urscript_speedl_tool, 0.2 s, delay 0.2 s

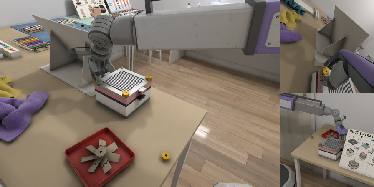R -148 340 560, 1 100 0, -41 1 91, 31, tips 15 25 122, 24 71 123, 6 71 123, -8 32 78, -18 32 71. Base. Camera 1216, 3 58 81, 100 -5 0

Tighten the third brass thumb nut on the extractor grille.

speedl(in_tool([-0.001, -0.001, 0.000, 0.00, -0.02, -1.93]), a=5)
rq_move(171)
set_thumb([0.000, 0.000, 0.000])
set_index([0.000, 0.000, 0.000])
set_middle([0.000, 0.000, 0.000])
set_ring([0.000, 0.000, 0.000])
set_little([0.000, 0.000, 0.000])
set_base([0.000, 0.000, 0.00])
